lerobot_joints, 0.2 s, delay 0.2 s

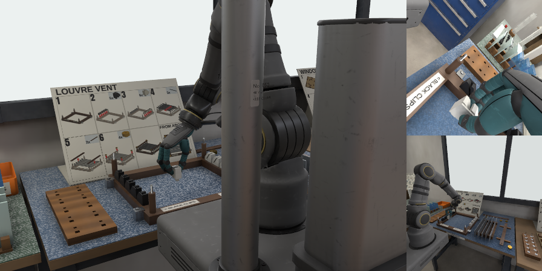R joints -6 13 -17 126 48 60 -133, 363 52 91, 0 1 -100, 0 100 1, 11, tips 13 27 104, 17 51 105, 3 51 105. Torso joints 522. Base. Camera -446 440 421, 83 -49 -26, -51 -86 -1
{"j1.pos": -5.7, "j2.pos": 13.3, "j3.pos": -16.6, "j4.pos": 126.2, "j5.pos": 48.3, "j6.pos": 60.3, "j7.pos": -133.1, "grip.pos": 14, "thumb_x.pos": 13.0, "thumb_y.pos": 27.2, "thumb_z.pos": 103.7, "index_x.pos": 17.1, "index_y.pos": 50.8, "index_z.pos": 104.8, "middle_x.pos": 3.3, "middle_y.pos": 50.9, "middle_z.pos": 104.7, "t1.pos": 522.2, "forward.pos": 0.0, "left.pos": 0.0, "turn_left.pos": 0.0}

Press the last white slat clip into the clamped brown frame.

{"j1.pos": 6.4, "j2.pos": 21.7, "j3.pos": -24.3, "j4.pos": 116.0, "j5.pos": 42.3, "j6.pos": 72.3, "j7.pos": -144.6, "grip.pos": 0, "thumb_x.pos": 14.1, "thumb_y.pos": 44.5, "thumb_z.pos": 97.8, "index_x.pos": 17.0, "index_y.pos": 38.6, "index_z.pos": 100.6, "middle_x.pos": 3.3, "middle_y.pos": 44.9, "middle_z.pos": 102.7, "t1.pos": 522.7, "forward.pos": 0.1, "left.pos": 0.2, "turn_left.pos": 0.0}
